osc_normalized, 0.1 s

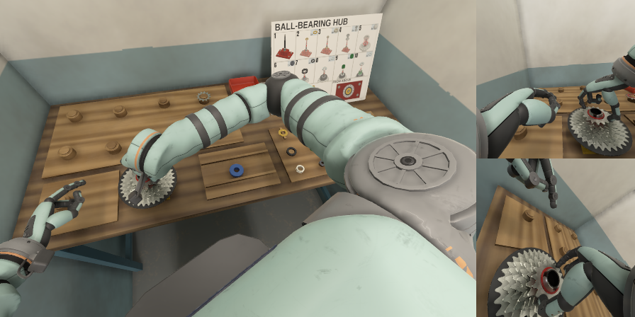R 429 -7 88, 4 -4 -100, 91 41 2, 37, tips 13 6 99, 13 73 100, 5 38 53. L 389 111 137, 17 -69 -71, -98 -5 -18, 0, tips 27 -66 80, 24 -92 102, 4 -34 54. Base. Camera 94 -42 578, 41 -34 -84, -58 -81 5

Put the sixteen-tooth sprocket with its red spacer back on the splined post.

[0.000, 0.000, 0.000, 0.000, 0.000, 0.000, 0.46, 0.000, 0.000, 0.000, 0.000, 0.000, 0.000, 0.000, 0.000, 0.000, 0.000, 0.000, 0.000, 0.000, 0.000, 0.000, 1.00, 0.000, 0.000, 0.000, 0.000, 0.000, 0.000, 0.000, 0.000, 0.000, 0.000, 0.000, 0.000]
